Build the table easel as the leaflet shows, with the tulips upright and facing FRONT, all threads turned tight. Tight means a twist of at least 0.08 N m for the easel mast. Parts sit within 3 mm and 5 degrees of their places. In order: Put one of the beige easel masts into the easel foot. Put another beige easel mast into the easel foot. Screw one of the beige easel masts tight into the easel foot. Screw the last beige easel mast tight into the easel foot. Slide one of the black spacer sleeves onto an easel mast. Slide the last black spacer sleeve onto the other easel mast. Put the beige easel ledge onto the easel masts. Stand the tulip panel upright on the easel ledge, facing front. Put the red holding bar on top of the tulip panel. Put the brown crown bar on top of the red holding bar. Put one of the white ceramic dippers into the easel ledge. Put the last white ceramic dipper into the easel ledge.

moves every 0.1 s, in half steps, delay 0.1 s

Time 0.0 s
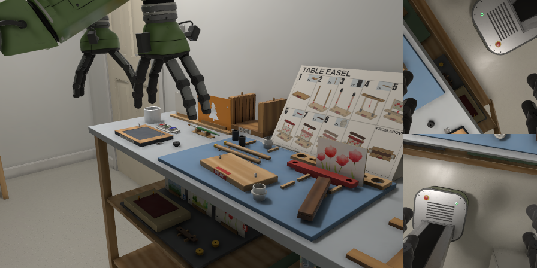C517 R482534406505600507575501434126t518426647i518574647m482574647r482426647e418501366 L437535464508599493401508493126t518574647i518426647m482426647r482574647e363502451

hold
R500494500 L500494500
R500484500e500484500 L500484500e500484500
R498474499e500474500 L498474499e500474500
R498476499e498476499 L498476499e498476499
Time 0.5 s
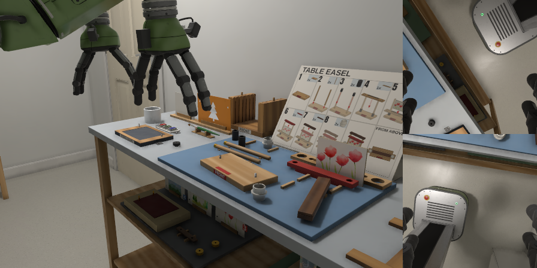C517 R482530406505600507575501434126t518426647i518574647m482574647r482426647e418498366 L437531465508599493401508493126t518574647i518426647m482426647r482574647e363499451

hold
hold
hold
hold
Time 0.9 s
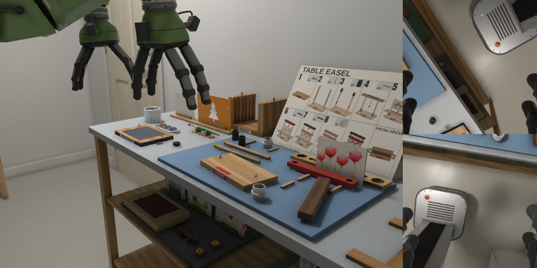C517 R482529406505600507575501434126t518426647i518574647m482574647r482426647e418496366 L437530465508599493401508493126t518574647i518426647m482426647r482574647e363498451

hold
B503497500
B509489501
B518477503
B527467504
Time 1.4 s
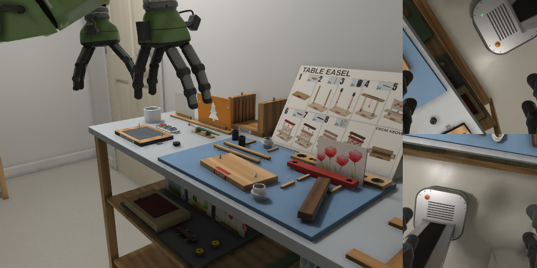C517 R484528406506600507575500434126t518426647i518574647m482574647r482426647e424496364 L439530464509599493401508492126t518574647i518426647m482426647r482574647e369498450

B534459505
B538455505
B539453506
B537455505
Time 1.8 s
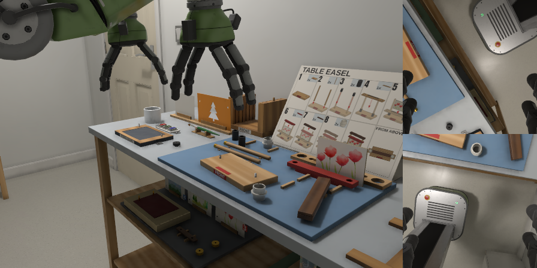C517 R509529401505600507576501435126t518426647i518574647m482574647r482426647e448496359 L463530459508599493401507491126t518574647i518426647m482426647r482574647e392498444

B532461505
B526469504
B518479503
B508489501
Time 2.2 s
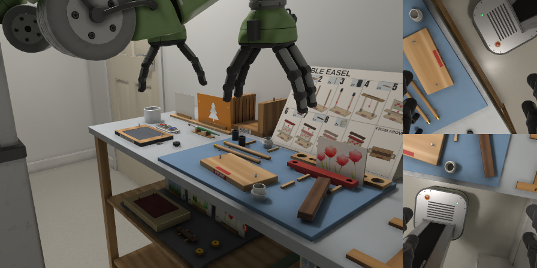C517 R530529398505600507577501436126t518426647i518574647m482574647r482426647e466496355 L482530455508599493401507490126t518574647i518426647m482426647r482574647e409498439

hold
hold
hold
hold
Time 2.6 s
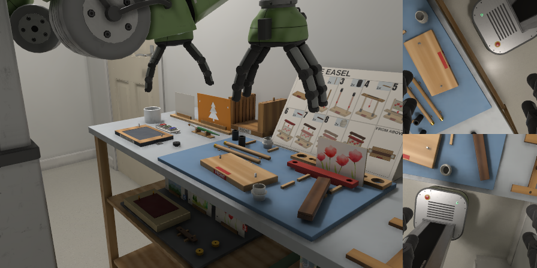C517 R530529398505600507577500436126t518426647i518574647m482574647r482426647e467496355 L482530454508599493401508490126t518574647i518426647m482426647r482574647e410498439

hold
hold
hold
hold
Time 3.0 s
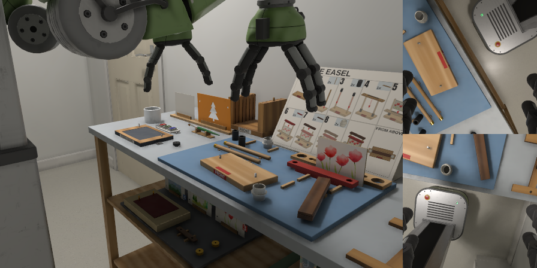C517 R531529398505600507577501436126t518426647i518574647m482574647r482426647e467496355 L483530454508599493401507490126t518574647i518426647m482426647r482574647e410498439

hold
R505502506499482496500t500501500i500499500m500499500r500501500 L497504516508502500500t500499500i500501500m500501500r500499500
R517506513500460494500t500507500i500494500m500494500r500506500 L503508538516506501500t500493500i500507500m500507500r500493500
R527510521498440491500t500512500i500488500m500488500r500512500 L509512567531512501500t500488500i500512500m500512500r500488500
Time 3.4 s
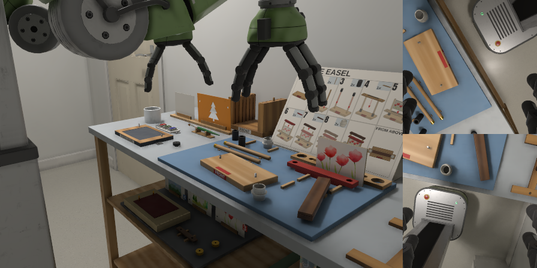C517 R531530399506600507583499444126t518427647i518573647m482573647r482427647e469498356 L483531457508600497401508491126t518573647i518427647m482427647r482573647e411498439

R534512525497428489500t500511500i500489500m500489500r500511500 L514512594543518502500t500489500i500511500m500511500r500489500
R538514528496422486500t500509499i500489499m500489499r500511499 L516506615555524506500t500491500i500511500m500511500r500489500
R538514528496420484500t500506500i500489500m500489500r500511500e530528519 L518496629562528510500t500494500i500511500m500511500r500489500e510510503
R534514527496420484500t500505500i500489500m500489500r500511500e523514515 L519482631565528513500t500495500i500511500m500511500r500489500e521512506
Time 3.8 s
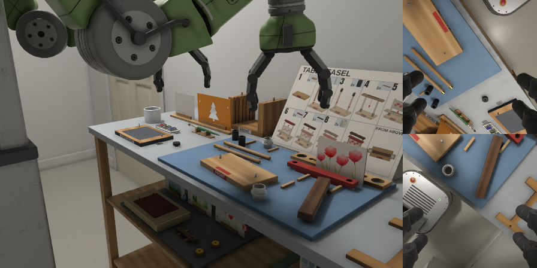C517 R539532404510599510599490494101t518441647i518558647m482558647r482442647e476505360 L486533479507596528400505508102t518559647i518441647m482441647r482559647e414501440

R532512526494420484500t500505500i500488500m500488500r500512500e521512515 L522468628566530516500t500495500i500511500m500511500r500489500e513510504
R534512525493418483500t500507500i500489500m500489500r500511500 L529454621570532519500t500493500i500511500m500511500r500489500
R536512527493420483500t500508500i500489500m500489500r500511500 L535440613570534523500t500492500i500511500m500511500r500489500
R536514527491420483500t500509500i500488500m500488500r500512500 L541430602571536527500t500492500i500512500m500512500r500488500
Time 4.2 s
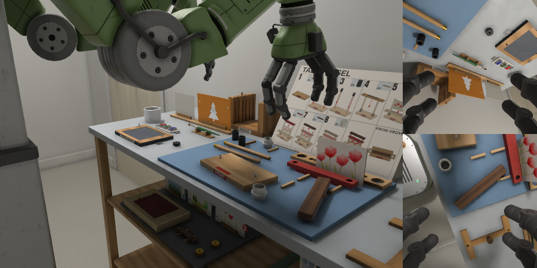C517 R548536411515598513579480558078t518449647i518543647m482543647r482457647e482509364 L493523510507569572407479530078t518551647i518456647m482456647r482544647e419504441

R536514527491420481500t500509500i500488500m500488500r500512500 L547422589571536529500t500492500i500512500m500512500r500488500
R534512527489420480500t500509500i500488500m500488500r500512500 L555416573570534531500t500491500i500512500m500512500r500488500
R534512525487422480500t500508500i500488500m500488500r500512500 L563414556569534535500t500491500i500512500m500512500r500488500
R534512525487422480500t500511500i500488500m500488500r500512500 L568414539568534537500t500490500i500513500m500513500r500487500
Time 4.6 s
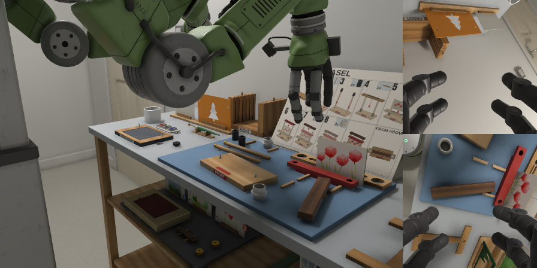C517 R555539416520597515537478590056t518459647i518531647m482531647r482469647e488515368 L503507526515534593422446533057t518541647i518468647m482468647r482532647e425507443

R534512525487422480500t500512500i500494500m500494500r500506500 L574416524568534539500t500488500i500507500m500507500r500493500
R532512524485422479500t500512500i500494500m500494500r500506500 L583422508567534543500t500488500i500506500m500506500r500494500
R532512526483424478500t500512500 L590432493566534545500t500487500i500504500m500504500r500496500
R530510524485430481500t500503499i500493498m500493498r500507498 L594442480565534547500t500497499i500507498m500507498r500493498
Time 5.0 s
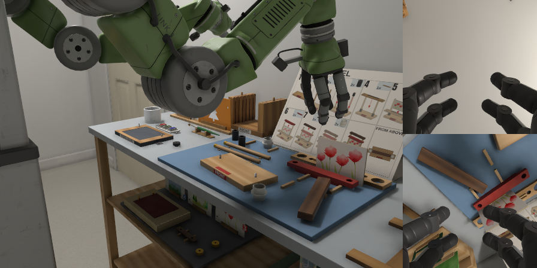C517 R563542422525595518478488597033t518473647i518522647m482522647r482478647e493519372 L521489531534496594451414514033t518527647i518478647m482478647r482522647e430509445

R525508520486440483500t500510497i500482494m500482494r500518494 L597454468565534549500t500490496i500517494m500517494r500483494
R515506513491460487500t500503500i500499500m500499500r500501500 L600470459562532550500t500498500i500501500m500501500r500499500
R507502506496480493500t500506499i500495499m500495499r500505499 L600486451562532550500t500492498i500506498m500506498r500494498
R502500501499492498500t500499502i500509503m500509503r500491503 L599504442562534552500t500502502i500491503m500491503r500508503
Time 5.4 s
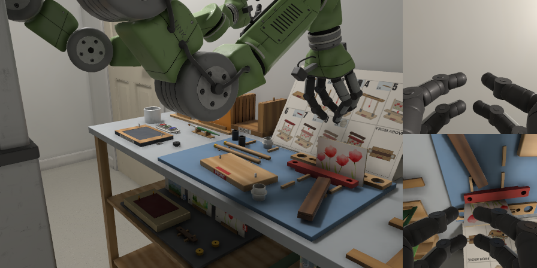C517 R568544426527594520443499582015t518481646i518512645m482512645r482488645e495520374 L543480524560473575484404478016t518520645i518487645m482487645r482513645e436509448

Rt500499501 L596518437562534552500t500500501r500506502
L590536435561534554500
L584554435559534555500
L573570436558536557500i500499500m500499500
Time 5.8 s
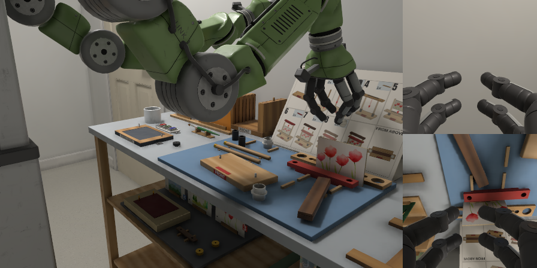C517 R568544426527594520442500581022t518481647i518519647m482519647r482481647e495520374 L564485510585474546509422439022t518519647i518481647m482481647r482518647e441510451

L564584438558536557500
L550598444556538556500
L538608449554538558500
L521616458551538559500
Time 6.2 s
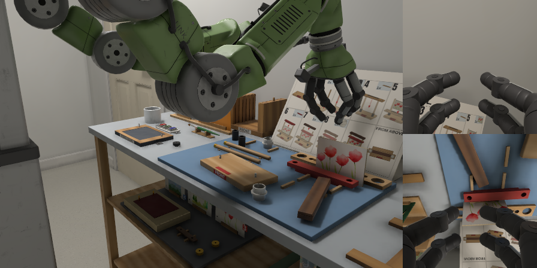C517 R568544426527594520442500581023t518481647i518519647m482519647r482481647e495520374 L579508495599505512513465407022t518519647i518481647m482481647r482519647e447511455

L506622466551540559500
L487626475549540560500
L472624483547540560500
L455620497544542561500
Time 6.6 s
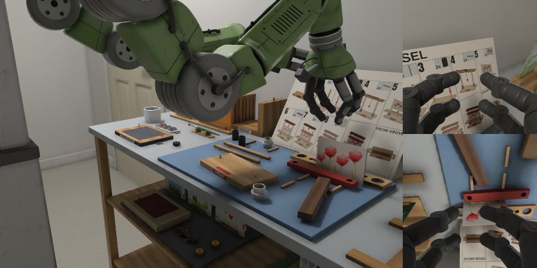C517 R568544426527594520442500581023t518481647i518519647m482519647r482481647e495520374 L578533490591541495495499400022t518519647i518481647m482481647r482519647e453508458

L439614507540542562500
L424604517537542563500
L412592524535542565500
L400576535533544564500
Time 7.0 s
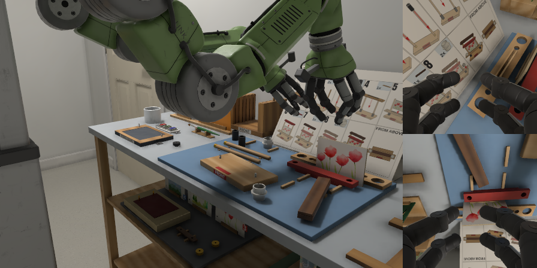C517 R568544426527594520442500581023t518481647i518519647m482519647r482481647e495520374 L564559492561579489460518410022t518519647i518481647m482481647r482519647e458504462

L394562541531542565500
L397542544525538562500
L406526543519534554500
L428512533513524539500
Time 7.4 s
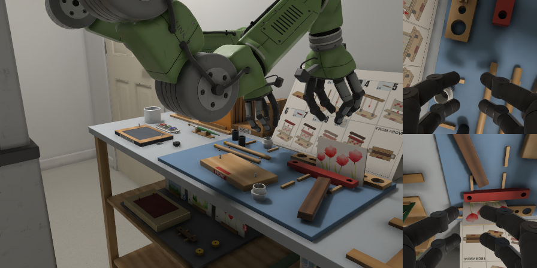C517 R568544426527594520442500581023t518481647i518519647m482519647r482481647e495520374 L541571501517598496429509431022t518519647i518480646m482481647r482519647e463499466

L452504521508514528500
L476498510504506514500
hold
hold
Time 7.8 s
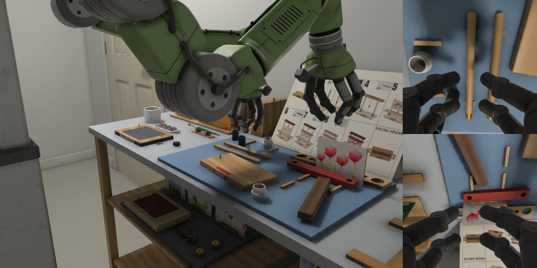C517 R568544426527594520442500581023t518481647i518519647m482519647r482481647e495520374 L531573505500600500422500438022t518519647i518480647m482480647r482519647e465498467

hold
R498498499
hold
R496496499 L499498498
hold
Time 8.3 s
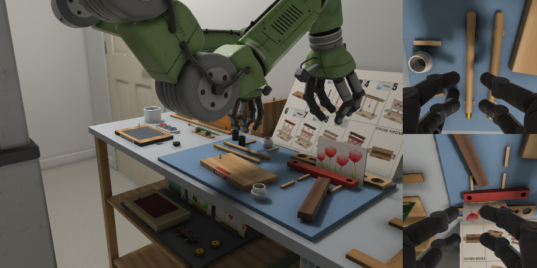C517 R568543426527594520442500581023t518481647i518519647m482519647r482481647e495520374 L532573505500600500422500438022t518519647i518480647m482480647r482519647e465498467

hold
hold
Re497490497 L498518499e507492504
L498540499e511498505
Re502496501 L498558499502502501500e513510506
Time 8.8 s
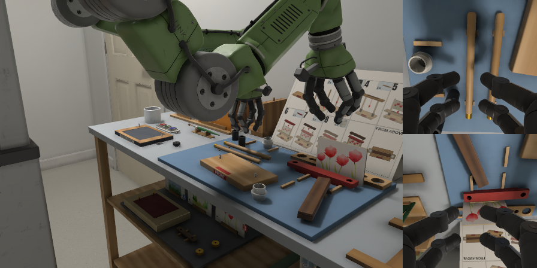C517 R568543426528594520442500581023t518481647i518519647m482519647r482481647e495519374 L532577505500600500422500438022t518519647i518480647m482480647r482519647e466497468

L498568499
L498556499
L496540499
L498524499
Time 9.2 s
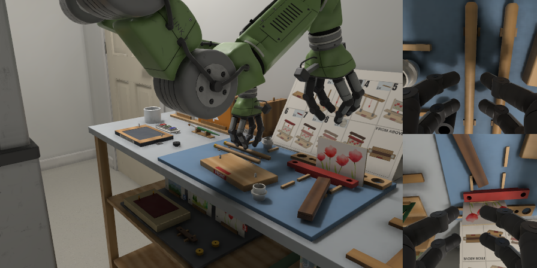C517 R568543426527594520442500581023t518481647i518519647m482519647r482481647e495519374 L532588505500600500421500438022t518519647i518480647m482480647r482519647e468500469

L499514498
hold
hold
hold
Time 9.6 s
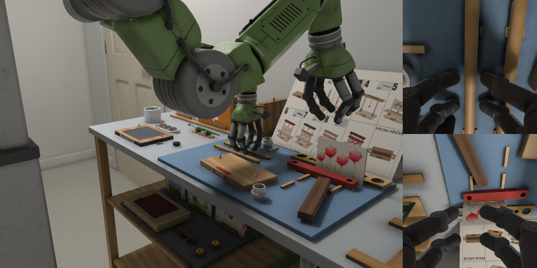C517 R568543426528594520442500581023t518481647i518519647m482519647r482481647e495519374 L532590505500600501421500438022t518519647i518480646m482481646r482520647e469500469

Lt500497500i500502500m500503500r500497500
Lt500495500i500505500m500505500r500495500
hold
L498504499t500494500i500505500m500505500r500494500
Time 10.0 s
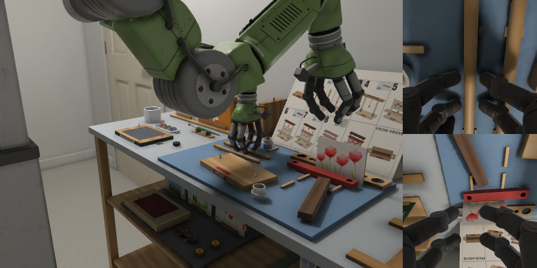C517 R568543426528594520442500581023t518481647i518519647m482519647r482481647e495519374 L531590505500600500421500439017t518517647i518484646m482484647r482518647e469500469

Lt500494500i500505500m500505500r500494500
Lt500493499i500505500m500505500r500494500
Lt500492499i500505500m500502500r500499500
Lt500491499i500500499m500500499
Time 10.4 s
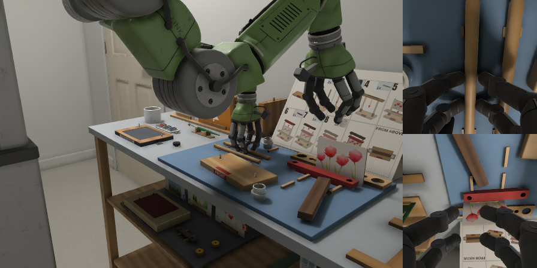C517 R568543426528594520442500581023t518481647i518519647m482519647r482481647e495519374 L532590505500600500421500439010t518514648i518487647m482487647r482515647e469499470

Lt500497498i500505498m500505498r500492497
Lt500493497i500510496m500511496r500487496
Lt500490495i500515494m500516494r500484494
Li500515494r500484494
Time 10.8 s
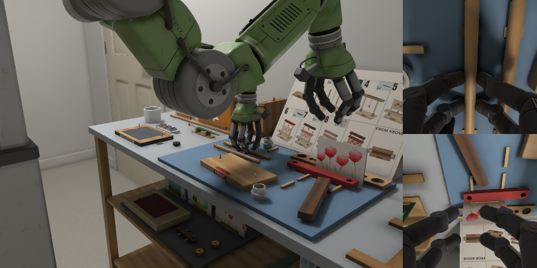C517 R568543426527594520442500581023t518481647i518519647m482519647r482481647e495519374 L532590505500600500421500439009t518513647i518488646m482489646r482514647e469499470

L498500499m500513495
L498484499t500490496
L497464497499498498500
L496444486495496490500
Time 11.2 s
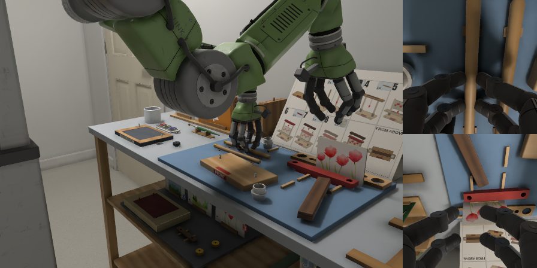C517 R568544426527594520442500581023t518481647i518519647m482519647r482481647e495519374 L532587505501600500422500438008t518513647i518489646m482489647r482513647e468500469

L493436475491494481500
L491442466488490471500
L491454460484488468500
L492462458483488468500
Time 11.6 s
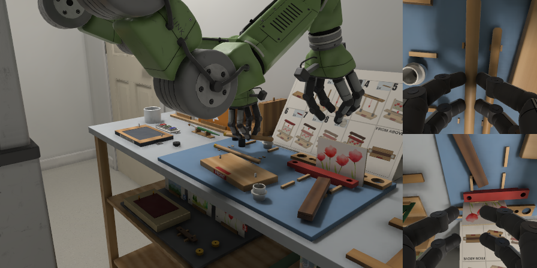C517 R568543426527594520442500581023t518481647i518519647m482519647r482481647e495519374 L531574497522597491428511432008t518513647i518489646m482489647r482513647e454503463

L494464458481488465500
L494464458481488467500i500513494m500514494
L494462458481490467500
L494464458479490467500
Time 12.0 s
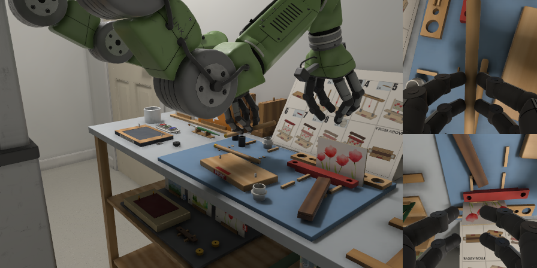C517 R568543426527594520442500581023t518481647i518519647m482519647r482481647e495519374 L531567489543588483436517425008t518513647i518489646m482489647r482513647e440506456

L492466458478490468500
L492468456478490468500
L493474454476492468500
L495478455476492468500
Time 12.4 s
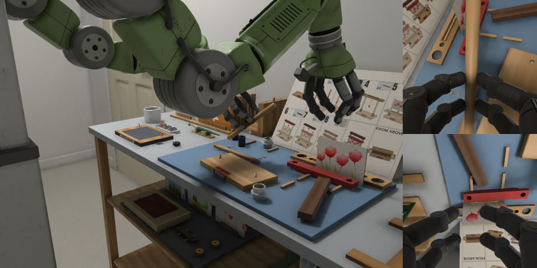C517 R568543426527594520442500581023t518481647i518519647m482519647r482481647e495519374 L530560480564572474446518418008t518513647i518489646m482489647r482513647e429509449

L493482452476492468500
L495488448476494468500
L493492448476494468500
L493494448476494468500
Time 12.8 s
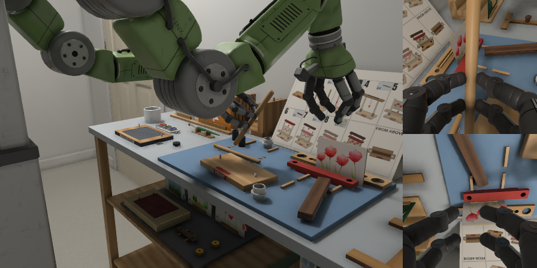C517 R568543426527594520442500581023t518481647i518519647m482519647r482481647e495519374 L529556469580550467455515412008t518513647i518489646m482489647r482513647e420511442

L493498446476494468500
L494500444476496468500
L494504442474496469500
L494504444474498469500
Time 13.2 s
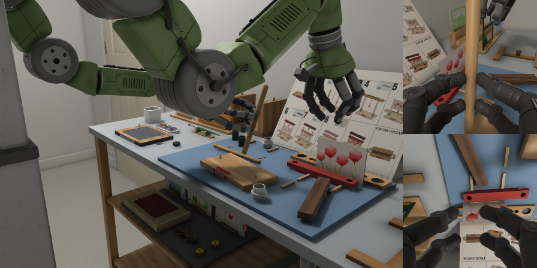C517 R568543426527594520442500581023t518481647i518519647m482519647r482481647e495519374 L529556455591521463461507408008t518513647i518489646m482489647r482513647e414515437

L494506444476498470500
L497518455480500475500
L497528470486500483500
L498522485492500491500
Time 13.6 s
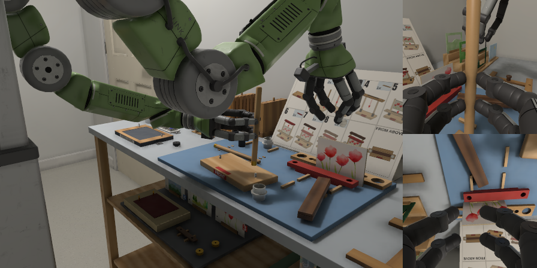C517 R568543426527594520442500581023t518481647i518519647m482519647r482481647e495519374 L528559447593503463463501407008t518513647i518489646m482489647r482513647e412519437

L497514495497500497500
hold
hold
hold
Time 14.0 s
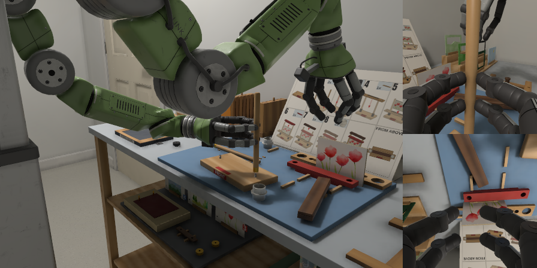C517 R568543426527594520442500581023t518481647i518519647m482519647r482481647e495519374 L528561447593501463463500407008t518513647i518489646m482489647r482513647e413520437

L498504499
L500510500499500502500
L500510500
L500508500
L498508499
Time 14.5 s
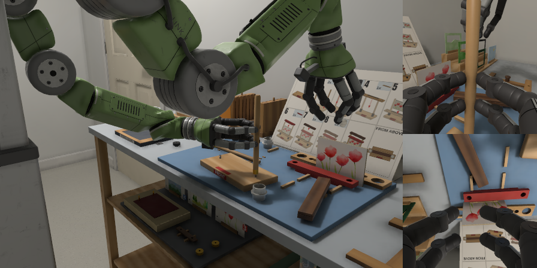C517 R568543426527594520442500581023t518481647i518519647m482519647r482481647e495519374 L528563447593501463463500407008t518513647i518489646m482489647r482513647e414520438

L499508498
hold
hold
hold
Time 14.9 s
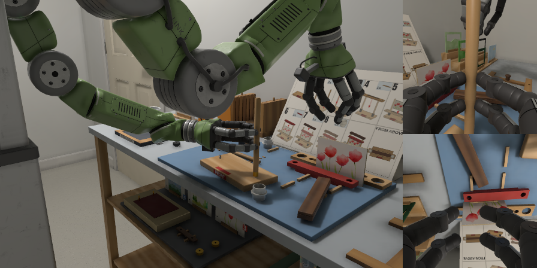C517 R568543426527594520442500581023t518481647i518519647m482519647r482481647e495519374 L528564447593501463463500407008t518513647i518489646m482489647r482513647e414521438

L498502499t500493497i500510496m500511495r500488495
Lt500498499i500503499m500504499r500496499
Lt500501500i500499500m500499500r500501500
Lt500501500i500499500m500499500r500501500
Lt500502500i500498500m500498500r500502500
Lt500502500i500498500m500498500r500502500
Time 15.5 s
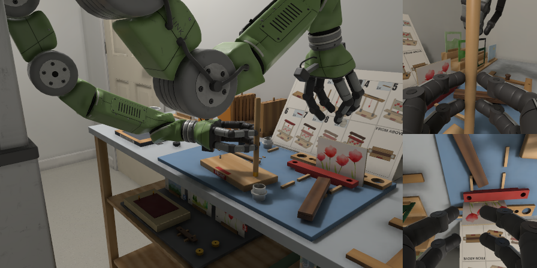C517 R568543426527594520442500581023t518481647i518519647m482519647r482481647e495519374 L528564447593501463463500407012t518515647i518487647m482487647r482515647e415521438

Lt500505500i500494500m500494500r500506500
Lr500505499
Lr500503499
hold
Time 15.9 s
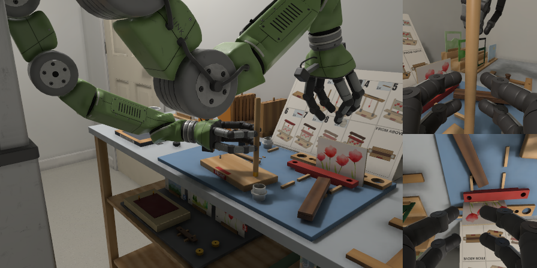C517 R568543426527594520442500581023t518481647i518519647m482519647r482481647e495519374 L528564447593501463463500407023t518520647i518481647m482481647r482520647e414521438

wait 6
L496498499
L482498505
L465498513501500502500
L457496518507500511500
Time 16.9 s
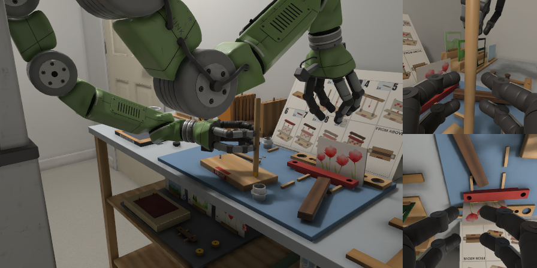C517 R568543426527594520442500581023t518481647i518519647m482519647r482481647e495519374 L526564448593502463463500407023t518520647i518481647m482481647r482520647e413520437

L460492522513502519500
L471492519517502526500
L487492515520500531500
L494490513522502532500
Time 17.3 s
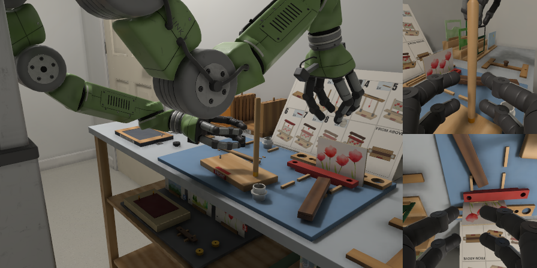C517 R568543426527594520442500581023t518481647i518519647m482519647r482481647e495519374 L519563453590524463462504408023t518520647i518481647m482481647r482520647e408516432

L497490511520502531500
L497492511520502531500
L497492511520504531500
L495492511520506531500
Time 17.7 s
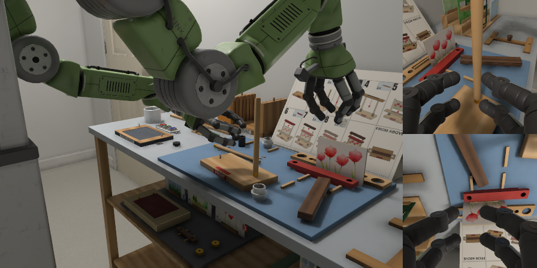C517 R568543426527594520442500581023t518481647i518519647m482519647r482481647e495519374 L518562455582546467459508409023t518520647i518481647m482481647r482520647e407511432

L497490511520506531500
L496492513519506533500
L497494516519506533500
L499496518519506533500
